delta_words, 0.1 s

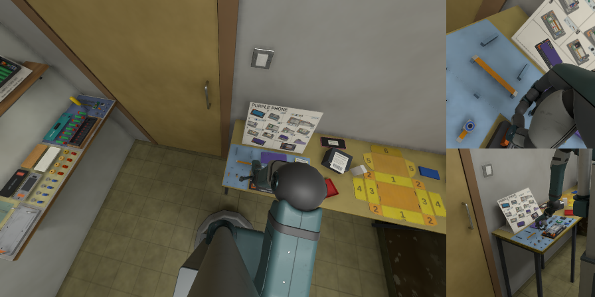R 176 869 240, -1 100 -5, 20 5 98, 0, tips 18 36 106, 19 51 108, 7 44 67. Base. Head 100 66. Camera 908, 0 91 41, 100 0 0

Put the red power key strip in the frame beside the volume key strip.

R left 1 tipaway 0t501504498i500497499m500500500 B550500499 E499500
